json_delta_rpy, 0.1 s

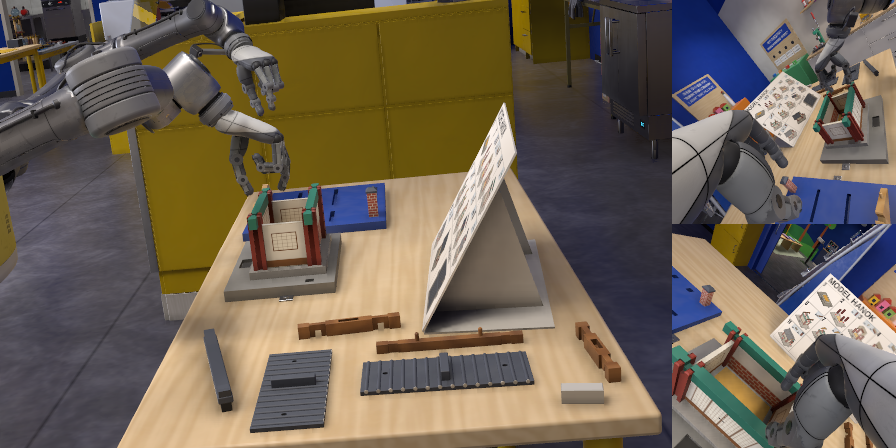R 604 40 156, 1 -1 -100, 100 8 1, 26, tips 14 21 134, 16 80 135, 7 47 79, -11 44 71. L 598 423 240, 16 -23 -96, -55 78 -28, 22, tips 14 -24 134, 17 -78 135, 7 -47 80, -11 -43 71. Base. Camera 724 -1599 536, 0 96 -27, 99 -3 -11

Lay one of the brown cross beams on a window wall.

{"right": {"position": {"x": 6.0, "y": -14.0, "z": 0.3}, "rotation": {"roll": -0.3, "pitch": -0.2, "yaw": 3.9}}}
